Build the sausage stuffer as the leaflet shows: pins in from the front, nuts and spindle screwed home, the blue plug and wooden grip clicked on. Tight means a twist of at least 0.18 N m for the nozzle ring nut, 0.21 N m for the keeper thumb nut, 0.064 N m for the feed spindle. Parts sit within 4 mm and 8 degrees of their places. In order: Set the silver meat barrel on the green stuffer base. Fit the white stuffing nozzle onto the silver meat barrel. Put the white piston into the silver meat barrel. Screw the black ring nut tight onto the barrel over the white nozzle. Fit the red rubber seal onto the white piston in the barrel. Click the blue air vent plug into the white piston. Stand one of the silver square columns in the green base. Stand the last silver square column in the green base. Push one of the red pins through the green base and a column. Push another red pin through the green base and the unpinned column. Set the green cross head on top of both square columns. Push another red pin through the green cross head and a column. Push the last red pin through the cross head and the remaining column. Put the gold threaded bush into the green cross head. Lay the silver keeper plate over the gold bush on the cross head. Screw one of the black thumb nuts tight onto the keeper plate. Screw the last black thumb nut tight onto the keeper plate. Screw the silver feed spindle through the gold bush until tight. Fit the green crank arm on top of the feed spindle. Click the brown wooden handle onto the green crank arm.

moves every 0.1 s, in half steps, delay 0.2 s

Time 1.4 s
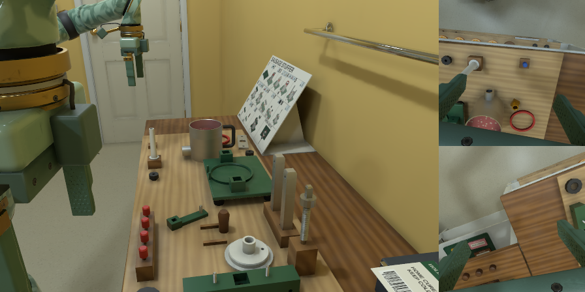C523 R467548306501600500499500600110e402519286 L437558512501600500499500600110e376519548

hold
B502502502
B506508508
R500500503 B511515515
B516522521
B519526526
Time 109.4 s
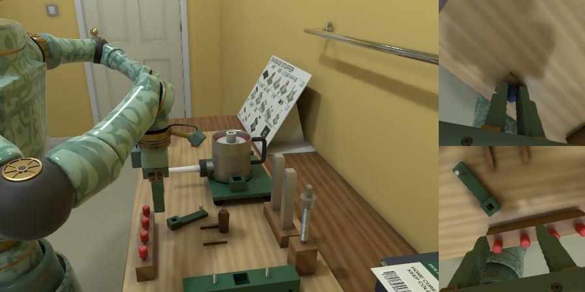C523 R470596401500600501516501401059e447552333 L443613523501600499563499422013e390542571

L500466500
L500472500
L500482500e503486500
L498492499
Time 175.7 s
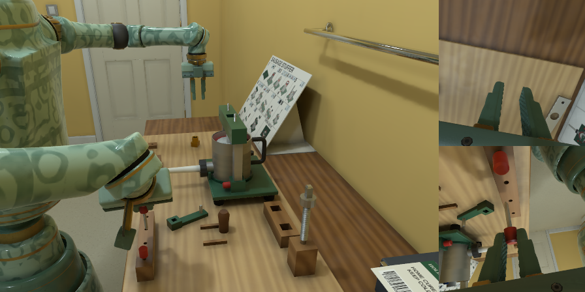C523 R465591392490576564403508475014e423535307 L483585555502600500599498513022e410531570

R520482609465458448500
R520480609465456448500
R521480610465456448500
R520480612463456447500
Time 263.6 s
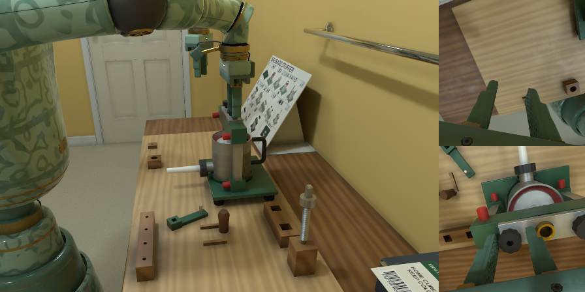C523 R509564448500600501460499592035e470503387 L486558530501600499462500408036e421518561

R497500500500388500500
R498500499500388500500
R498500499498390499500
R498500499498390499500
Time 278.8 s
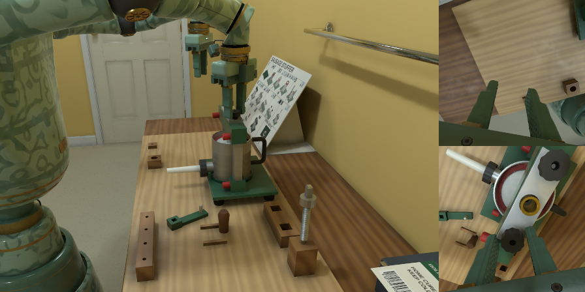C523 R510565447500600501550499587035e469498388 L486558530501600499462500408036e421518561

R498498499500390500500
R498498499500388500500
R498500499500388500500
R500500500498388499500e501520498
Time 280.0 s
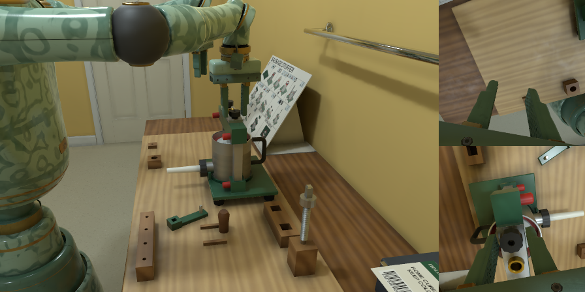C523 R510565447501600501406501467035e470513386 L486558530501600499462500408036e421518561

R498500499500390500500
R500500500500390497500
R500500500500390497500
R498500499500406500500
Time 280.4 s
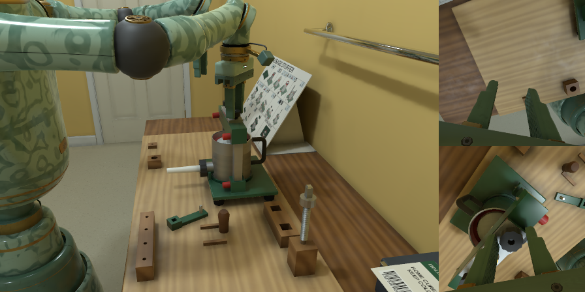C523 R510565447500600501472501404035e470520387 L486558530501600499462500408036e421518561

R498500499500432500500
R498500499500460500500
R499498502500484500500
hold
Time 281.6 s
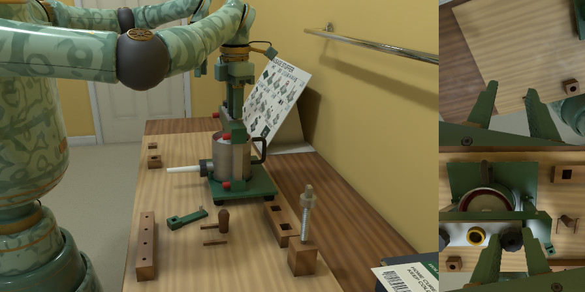C523 R510565447501600500537500407026e469523388 L486558530501600499462500408036e421518561

R500500500500520500500
R498500499500540500500
R498500499501568498500
R500500500501594498500
R500500500502608501500e502472494
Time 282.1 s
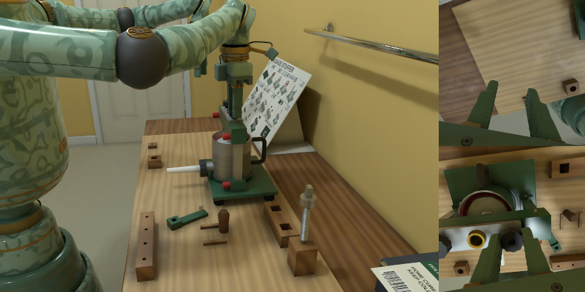C523 R510565447501600500515500401026e470521387 L486558530501600499462500408036e421518561

R500500500502612501500
R498500499500612500500
R498500499500610500500
R500500500500610500500
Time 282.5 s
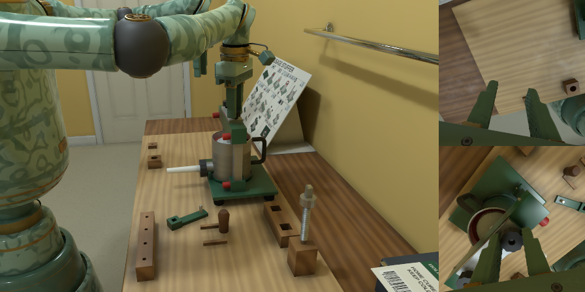C523 R510565447500600501448501415026e470517387 L486558530501600499462500408036e421518561

R500500500500612500500
R498500499501612498500
R498498499501610498500
R500500500500610500500
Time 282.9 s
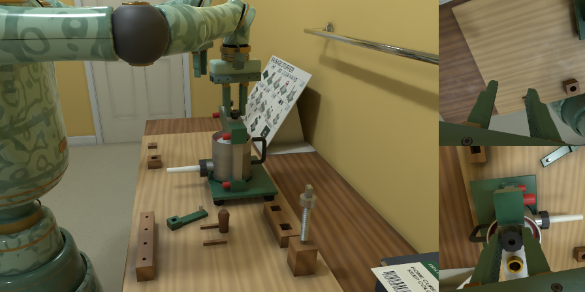C523 R510565447501600500400501493026e470511386 L486558530501600499462500408036e421518561

R500498500500612500500
R498498499500614500500e497470503
R498498499500612500500
R500498500500610500500
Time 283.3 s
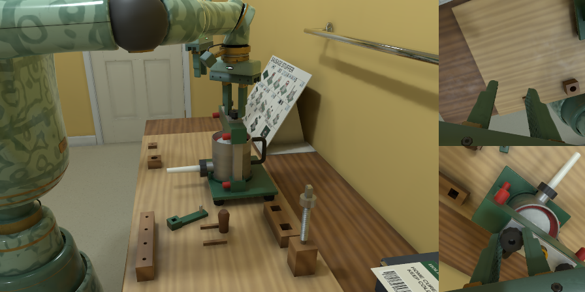C523 R510565447501600500428500570026e470505386 L486558530501600499462500408036e421518561

R500498500500612500500
R498498499501612498500
R498498499501610498500e495468506
R500498500500610500500
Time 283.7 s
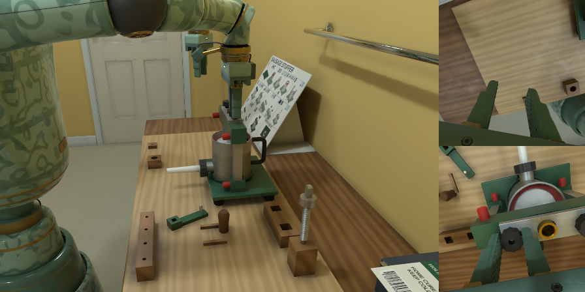C523 R510565447500600500504500600026e469500387 L486558530501600499462500408036e421518561

R500500500500606500500
R500498500500584500500
R500498500500556500500
R500498500501528498500
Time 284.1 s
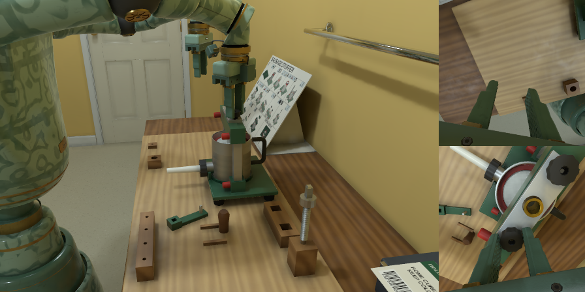C523 R510565447500600500573500568028e468495390 L486558530501600499462500408036e421518561

hold
hold
hold
R498498499500500500510
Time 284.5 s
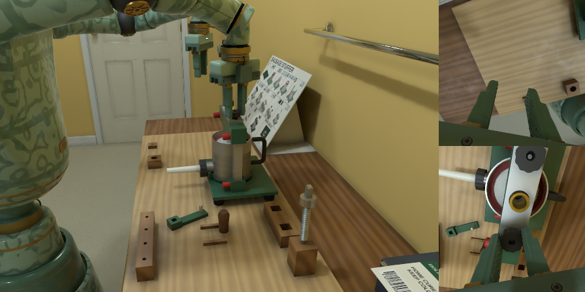C523 R510565447501600500585499553025e468494390 L486558530501600499462500408036e421518561

hold
hold
hold
R499500502500492500500
R499500502500478500500
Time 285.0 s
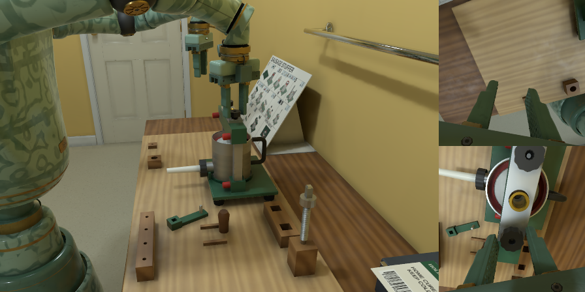C523 R510565447501600500585499553035e468494390 L486558530501600499462500408036e421518561

R498500499500456500500
R500498497500432500500
R498498499500418500500
R498500499500412500500
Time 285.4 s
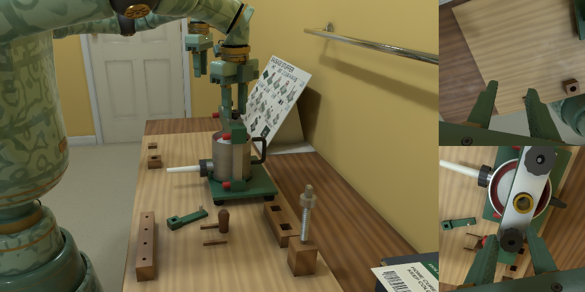C523 R510565447501600500569499572035e468497389 L486558530501600499462500408036e421518561

R500500500498410499500e504516498
R500500500498410499500
R500498500500408500500
R498498499499410502500
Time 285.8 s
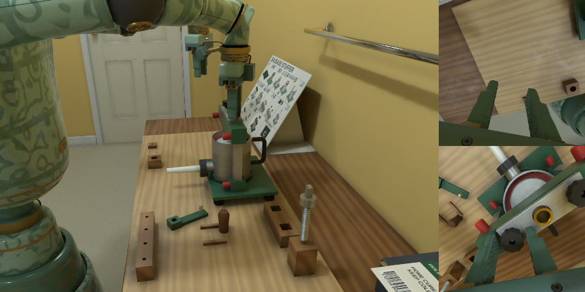C523 R510565447501600500509500600035e469501387 L486558530501600499462500408036e421518561

R498500499500412500500
R497500500500412500500
R497500500498424499500
R500500500498446499500
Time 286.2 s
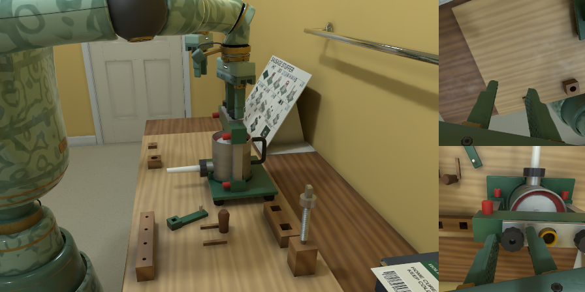C523 R510565447501600501445500583035e470506386 L486558530501600499462500408036e421518561

R500500500500468500500
hold
R498498499500498500500
hold
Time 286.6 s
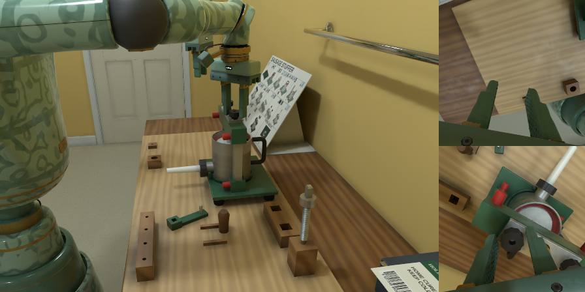C523 R510565447501600501419500559035e470508386 L486558530501600499462500408036e421518561

hold
R500498500500500500492
hold
R497498500
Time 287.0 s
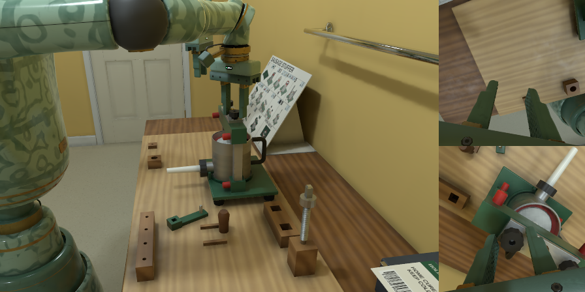C523 R510565447501600501419500558035e470508386 L486558530501600499462500408036e421518561

R497498500500500500492
hold
R498498499500502500492
R498498499500516500500
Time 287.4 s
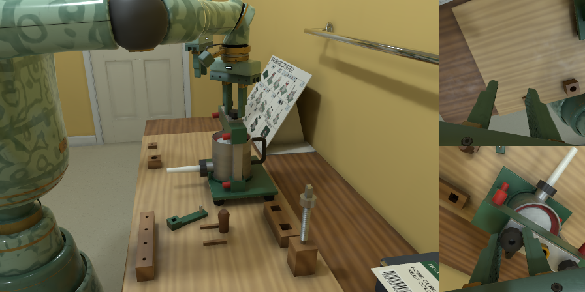C523 R510565447501600501419500558027e470508386 L486558530501600499462500408036e421518561

R500498500500534500500
R500498500500560500500
R500498500500584500500e496474502
R498498499500596500500
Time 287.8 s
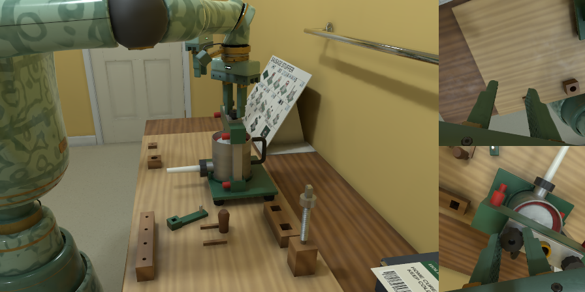C523 R510565447500600500430500572027e470507386 L486558530501600499462500408036e421518561

R498498499501598498500
R500498500500600497500
R498498499500602500500
R498498499500602500500
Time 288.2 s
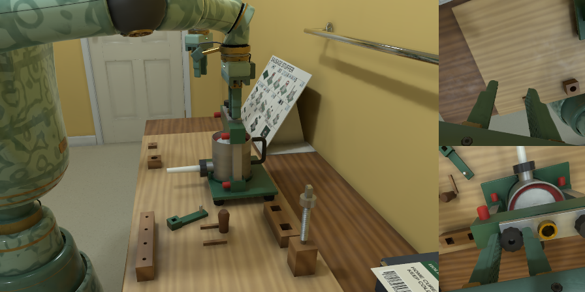C523 R510565447501600500503500600028e469501387 L486558530501600499462500408036e421518561

R500498500500594500492
R500498500501570498500e495478509
R500498500501548498500
R498498499502526501500
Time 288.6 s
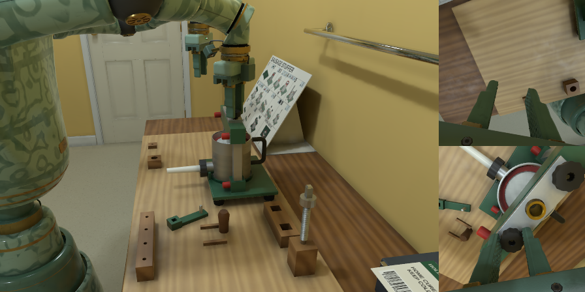C523 R510565447501600500563500577028e468496389 L486558530501600499462500408036e421518561

hold
hold
R498498499501510498500
R498498499500520497500
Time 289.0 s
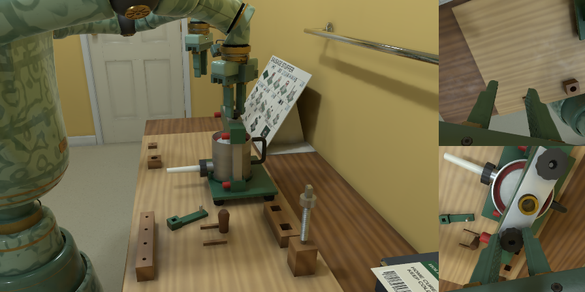C523 R510565447500600500571500570027e468495390 L486558530501600499462500408036e421518561

R500498500498534499500
R500498500500544500500
R499498502500538500500
R497498500500524500500
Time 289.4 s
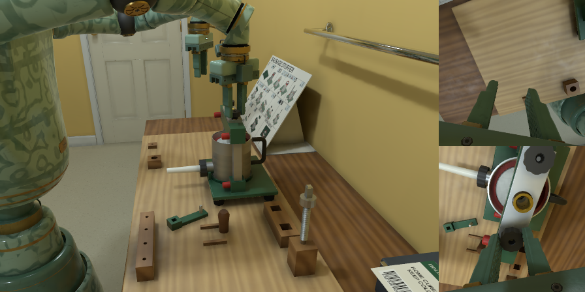C523 R510565447501600500586500551027e468494390 L486558530501600499462500408036e421518561

R498498499500512500500
R500498500500504500492
R500498500
hold
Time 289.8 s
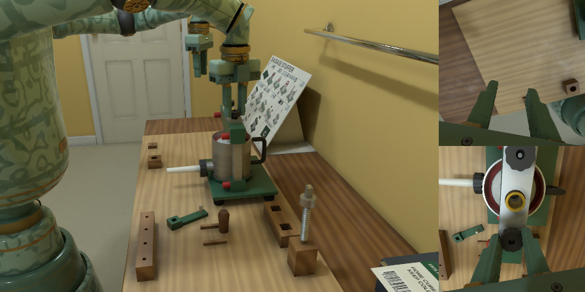C523 R510565447500600499591500542025e467493391 L486558530501600499462500408036e421518561

R500498500501502498500
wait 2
R500498500501506498490
R500498500501512498500
R500498500500518500500
R500498500500524500500
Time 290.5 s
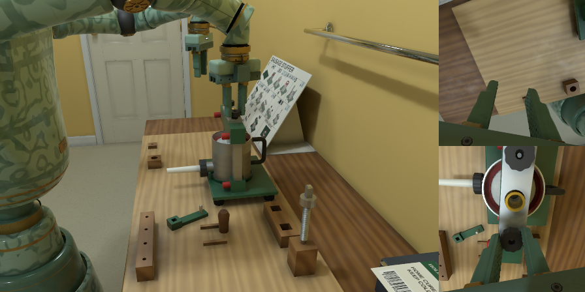C523 R510565447500600499591500541025e467493391 L486558530501600499462500408036e421518561

R500498500501522498500
R500498500501516498500
hold
R500498500500508500500
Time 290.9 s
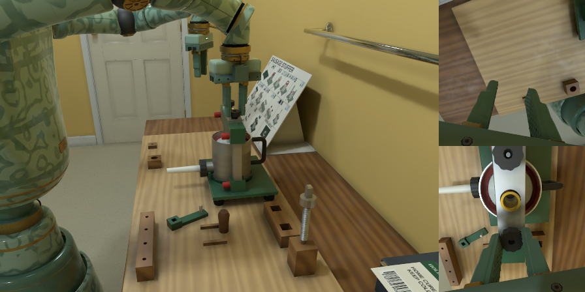C523 R510565447500600499596500528025e467493391 L486558530501600499462500408036e421518561

hold
R500498500501504498500
hold
hold
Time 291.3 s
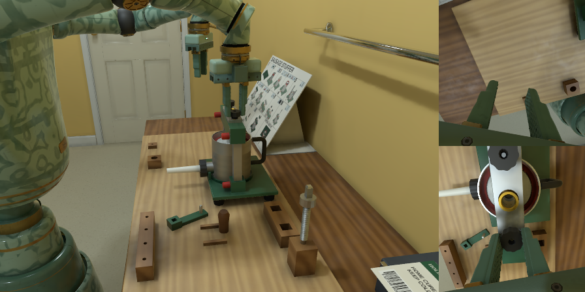C523 R510565447500600499597500526025e467492391 L486558530501600499462500408036e421518561

R500498500501502498510
hold
hold
R497500500500502500500
R497498500
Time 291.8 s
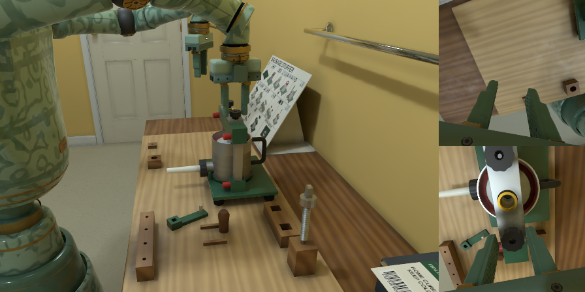C523 R510565447501600500597499525035e467492391 L486558530501600499462500408036e421518561

R498486499
R500474497
R501458493500494500500
R505450484500486500515
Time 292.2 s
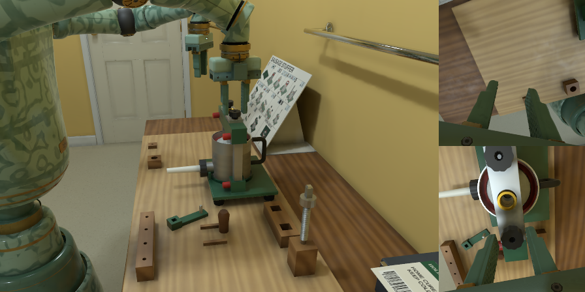C523 R510562447501600500597499525035e467491391 L486558530501600499462500408036e421518561

R516464461500468500500
R526484436500448500500
R534500417499434502500e509516441
R539506408499426502500e506522438
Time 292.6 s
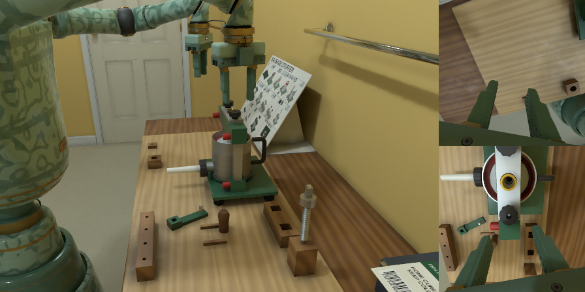C523 R513555439501600500588499547050e467489384 L486558530501600499462500408036e421518561

R538510405500422500500
R538510405500422500500
R538508405499422502500
R538510405497422500500
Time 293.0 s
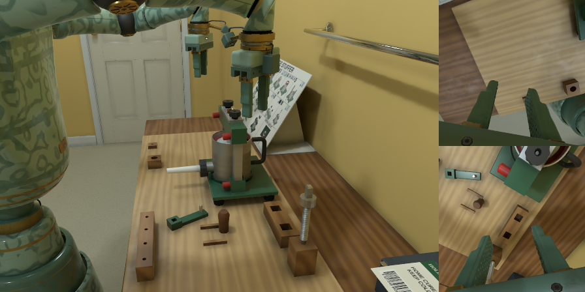C523 R521557419501600501549499587050e468495369 L486558530501600499462500408036e421518561

R540510406498422499500
R539508408500424500500
R538508405500424500500
R537510407498424499500
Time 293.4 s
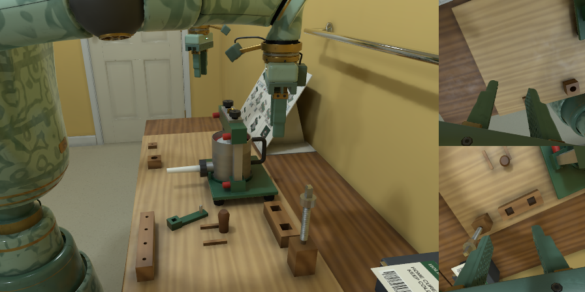C523 R530559398501600501492499600050e468502360 L486558530501600499462500408036e421518561

R534514417498430499500
R529518433498444499500
R518524455498462499500
R509526479498480499500
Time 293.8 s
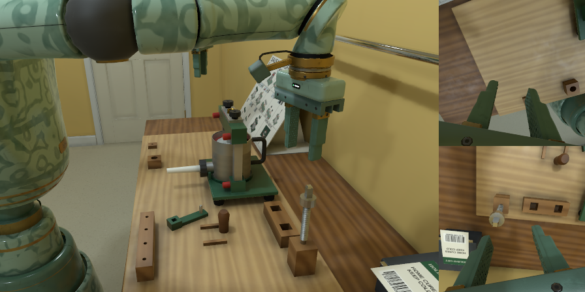C523 R537562380501600501445500583050e468508358 L486558530501600499462500408036e421518561

R503522493498492499500
R501514498
R500508500
R499502502500500500500
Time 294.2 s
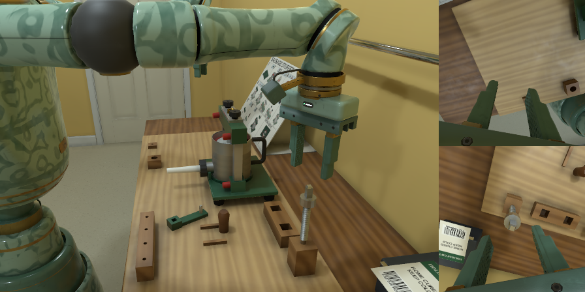C523 R539566377501600500437500578050e468511359 L486558530501600499462500408036e421518561

hold
hold
R500520500
R502542501500502500500
R500548503
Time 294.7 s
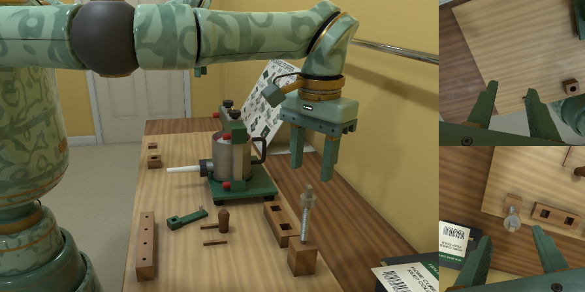C523 R539568377501600500437500578050e468512359 L486558530501600499462500408036e421518561

R499544502
R500540500e501514508
R498538499
R500528500
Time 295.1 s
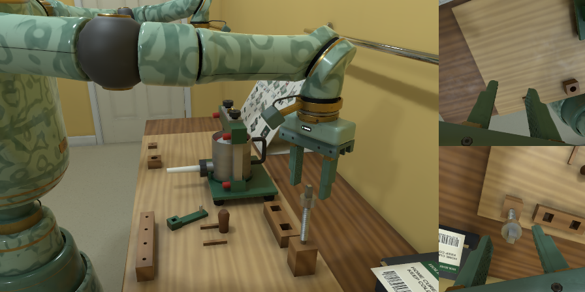C523 R539578377500600500438500578050e468517362 L486558530501600499462500408036e421518561

R500520500
hold
R498500499500500500500
hold
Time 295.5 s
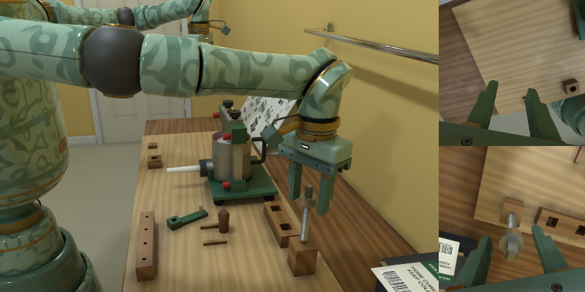C523 R539584377500600500438500578050e468519363 L486558530501600499462500408036e421518561

R500498500500500500460
R500500500500500500460
R497500500500500500460
R497500500500500500490
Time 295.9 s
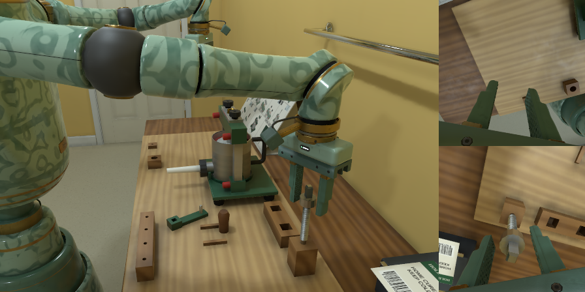C523 R539584377500600500438500578027e468519363 L486558530501600499462500408036e421518561

R498492499500500500490
R498480499500500500490
R500470500
R497468500
